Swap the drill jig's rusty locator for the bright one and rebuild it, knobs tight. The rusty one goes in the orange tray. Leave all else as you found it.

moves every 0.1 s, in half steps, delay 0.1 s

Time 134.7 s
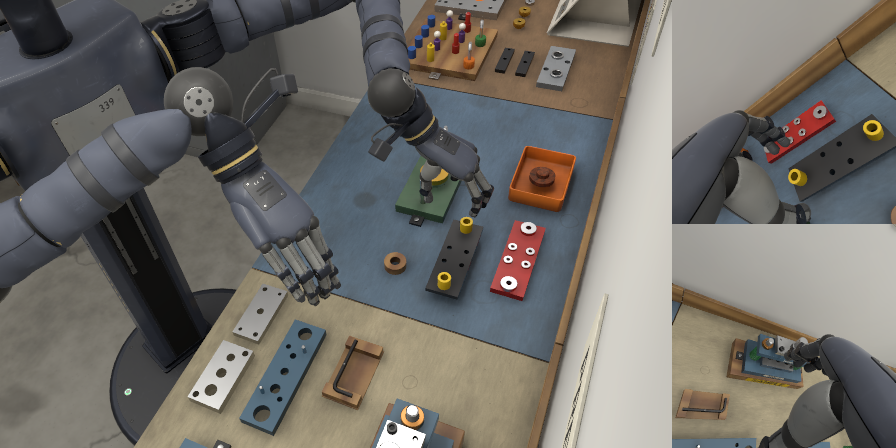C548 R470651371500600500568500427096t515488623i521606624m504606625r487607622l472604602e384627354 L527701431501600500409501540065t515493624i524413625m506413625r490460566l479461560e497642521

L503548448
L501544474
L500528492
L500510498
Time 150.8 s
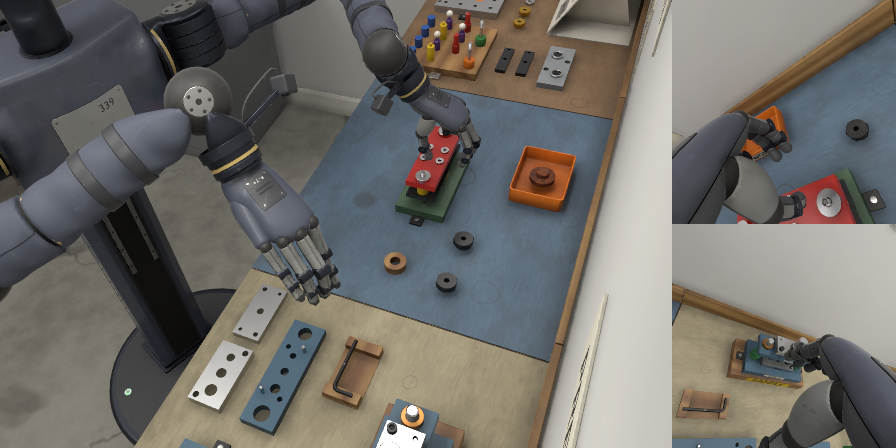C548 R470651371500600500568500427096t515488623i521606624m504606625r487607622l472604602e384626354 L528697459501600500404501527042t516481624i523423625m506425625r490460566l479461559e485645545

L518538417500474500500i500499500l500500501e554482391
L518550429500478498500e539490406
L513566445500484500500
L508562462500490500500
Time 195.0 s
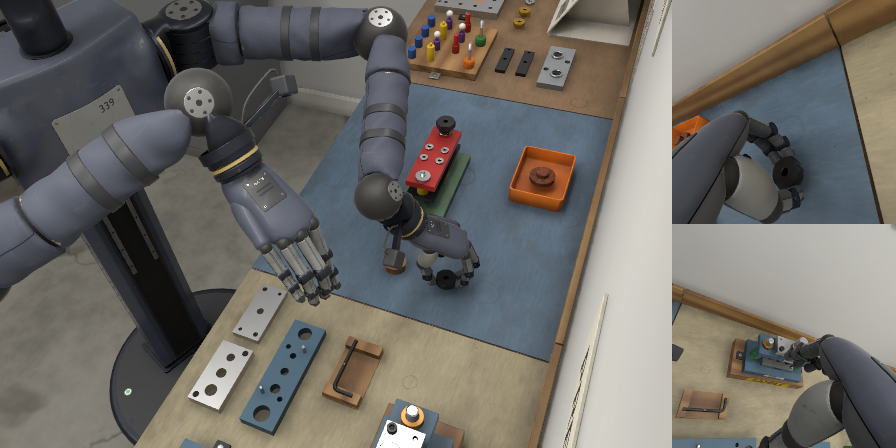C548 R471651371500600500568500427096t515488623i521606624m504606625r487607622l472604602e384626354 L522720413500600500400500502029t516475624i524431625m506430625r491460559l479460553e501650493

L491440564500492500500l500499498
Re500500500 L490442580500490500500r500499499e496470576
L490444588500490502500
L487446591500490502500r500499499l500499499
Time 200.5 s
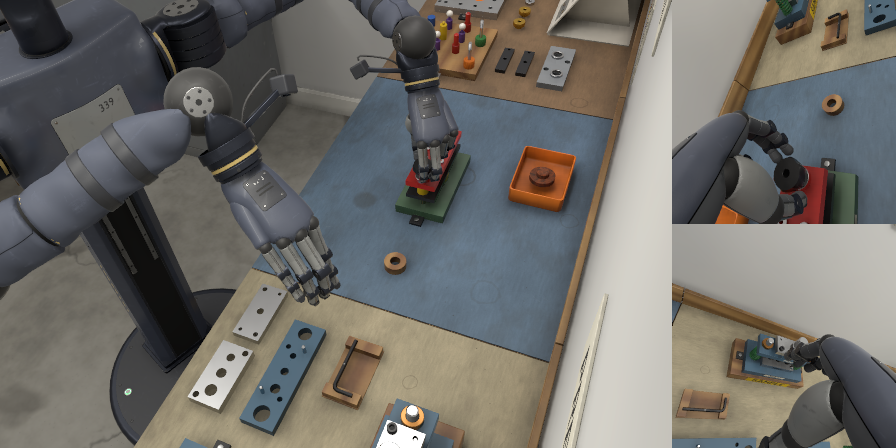C548 R470651371500600500568500427096t515488623i521606624m504606625r487607622l472604602e384626354 L517700459500600500466499594040t516481625i524425625m506427625r490460560l478459554e477647554

L500500500500422500500r500500504l500501502
L500500500500420500500l500500502
L500500498500416500500r500500502
L502500498500412500500r500500502
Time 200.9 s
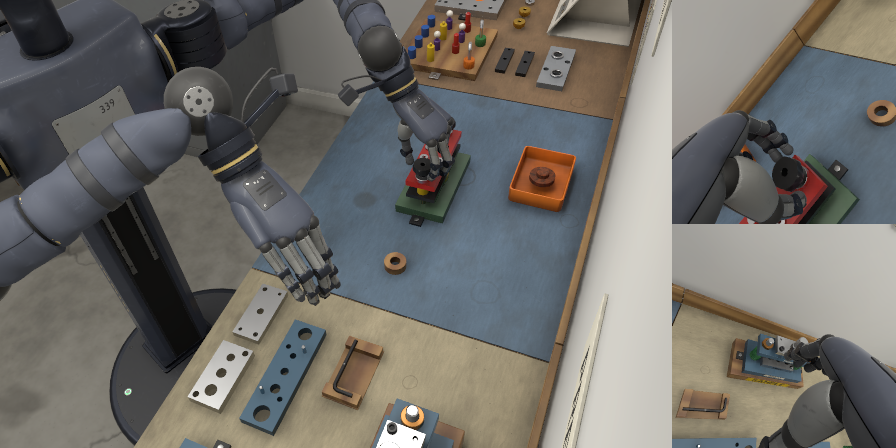C548 R470651371500600500568500427096t515488623i521606624m504606625r487607622l472604602e384626354 L517700460499600500423499564041t516481625i524425625m506426626r490460564l478460557e477647554

L502500498500406500500l501500501
Re502500500 L500500500500396500500e560486421
L500500500502392500500r500500501l501500501
L502498498502390500500l500501501
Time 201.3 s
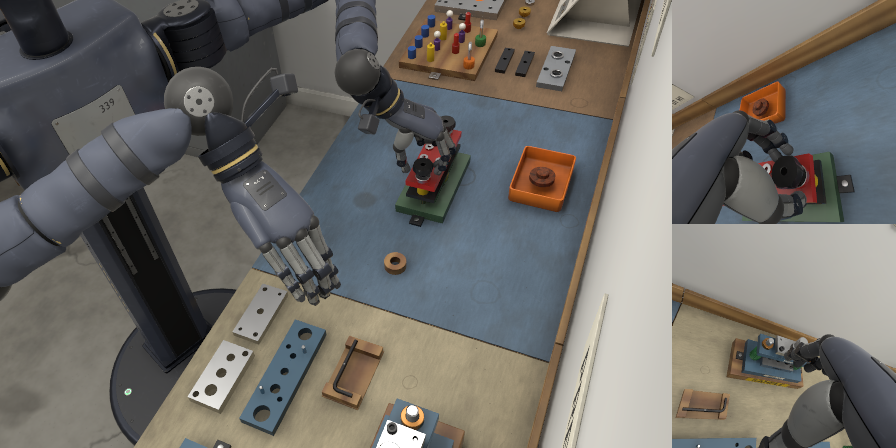C548 R471651371500600500568500427096t515488623i521606624m504606625r487607622l472604602e384626354 L517700459500600499400500495041t516481625i524425625m506426626r490460566l479460558e487646542

L500502498502390500500e549492398
Re502504500 L500500500502390500500
Re500506500 L498500502502390502500t499494500i500505500m500506500e526474415
L498500500502390504500e518454423
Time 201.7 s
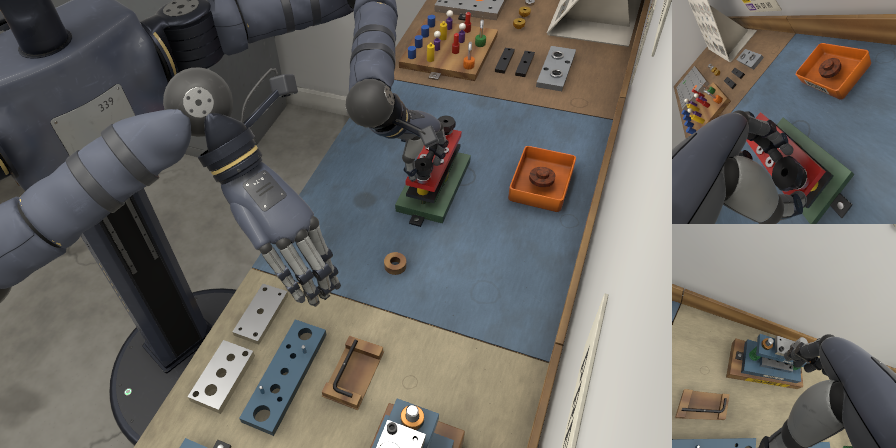C548 R470651371500600500568500427096t515488623i521606624m504606625r487607622l472604602e384626354 L517700459501600499436500423040t516481625i524425625m506426626r490460566l478461559e497644522

L500496500502412502500t500494500i500505500e509456448
L498498500502452500500t501494498i500502499m500504498
L498498500500506500500t502482495i499508498m500510496r500500497l501500498e498482496
L500500500500564502500t503473491i498513496m499515494e493480524
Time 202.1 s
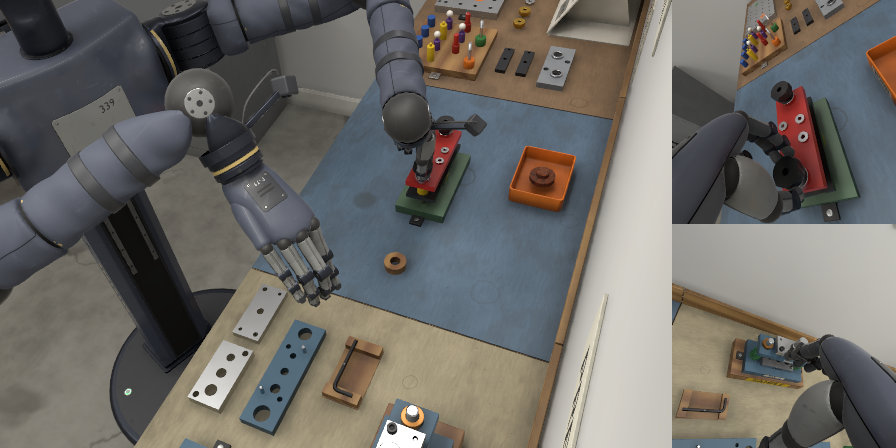C548 R471651371500600500568500427096t515488623i521606624m504606625r487607622l472604602e384627354 L517700459500600500482500402032t515476624i524429625m506429626r490460566l478461559e500637510

L500498500500598500500r500500497l501499497
L498498500500608500500t502473491i498513497r500500497
L500498500500608500500t501477492i499511497m500512495r500500497l501499498
L500498500500608500500t500475492i499512497m501513495r500500497l500500498
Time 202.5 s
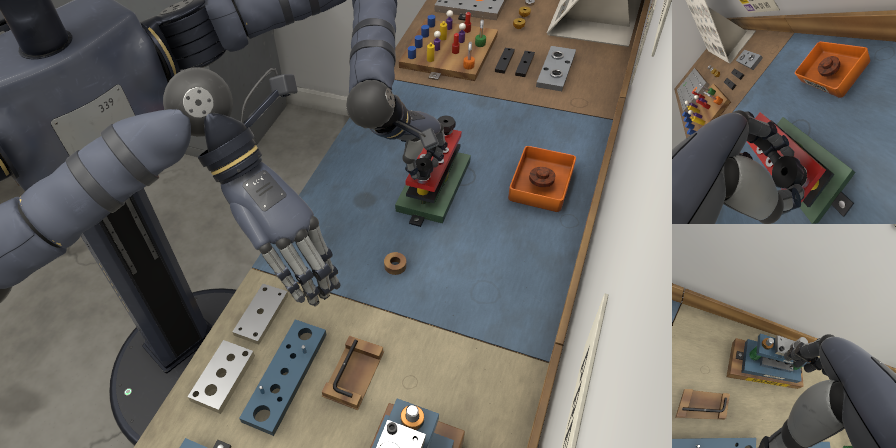C548 R470651371500600500568500427096t515488623i521606624m504606625r487607622l472604602e384626354 L517700459500600500415500447029t516475624i523430625m505430625r490460562l479460556e496637525

L500498500500608500500t500476492i499511497r500500497l500500498
L500498500500610500500t500480494i499509498m500510496l500500498
L500498500498606500500t500486497i499505499m500507498r500499497l500499498
L500498500498600498500t500484496i499506499m500508498l500499498
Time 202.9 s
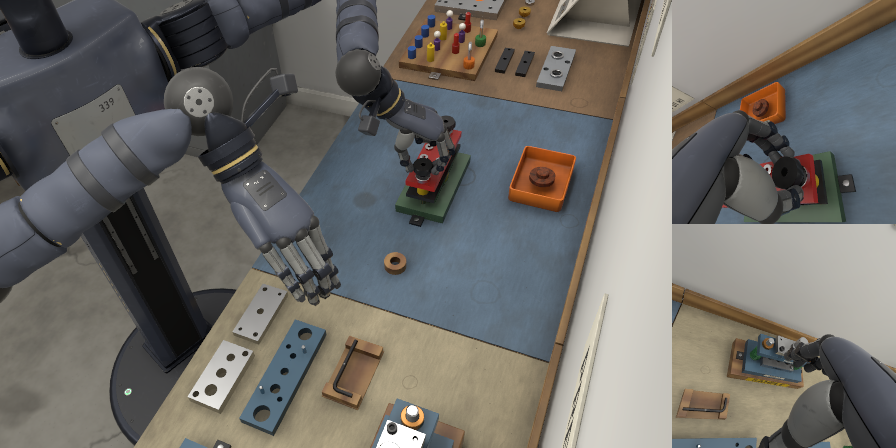C548 R470651371500600500568500427096t515488623i521606624m504606625r487607622l472604602e384627354 L517700459499600501401499517030t515475624i523431625m506430625r490460559l479460553e487643542

L500498500500594498500t500482495i499507498m500509497r500499498l500499498e449534552
L500498498500588500500t500481495r500499498
L502498498498582502500i499508498l500499499
L502498498498580500500t501480494m500510496r500499499
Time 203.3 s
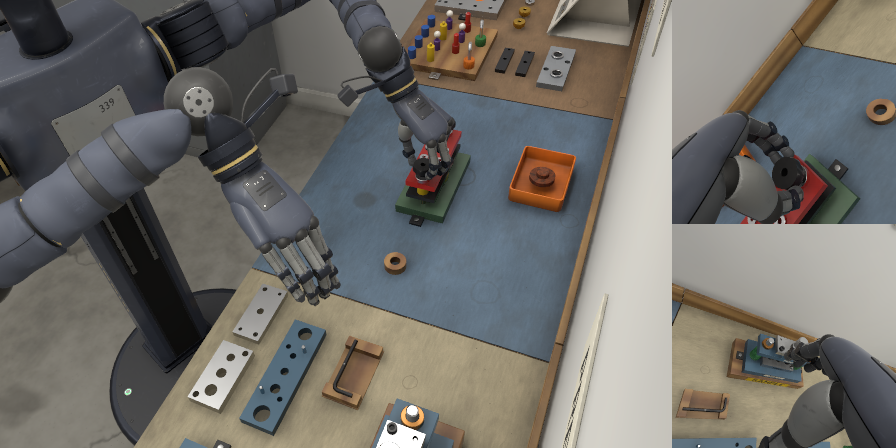C548 R470651371500600500568500427096t515488623i521606624m504606625r487607622l472604602e384627354 L517700460500600500441500581030t515476624i523431625m506430625r490458556l478458551e476651555

L500498498500582500500t501478493i499508498r500498499
L500498498500582502500
L502498498500584502500t500477493i499509498m500511496
L500498496500588502500i499510498
